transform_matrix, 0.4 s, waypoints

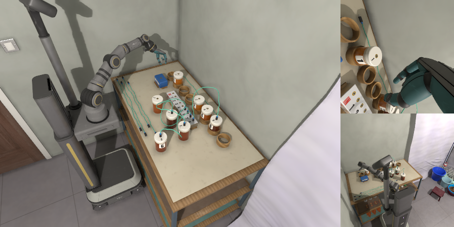R 626 194 267, -1 -56 -83, 100 0 -2, 14, tips 13 21 105, 13 59 105, 5 37 63. Base. Camera 72 -1076 1187, 30 62 -73, 90 -43 0
matrix: -0.010 1.000 -0.012 0.626 0.827 0.001 -0.563 0.194 -0.563 -0.015 -0.826 0.267; gripper: 0.014; thumb: 0.013 0.021 0.105; index: 0.013 0.059 0.105; middle: 0.005 0.037 0.063
base: 0.000 0.000 0.000

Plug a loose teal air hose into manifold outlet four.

matrix: -0.115 0.991 0.066 0.604 0.946 0.130 -0.296 0.290 -0.302 0.028 -0.953 0.183; thumb: 0.013 0.020 0.104; middle: 0.005 0.037 0.062
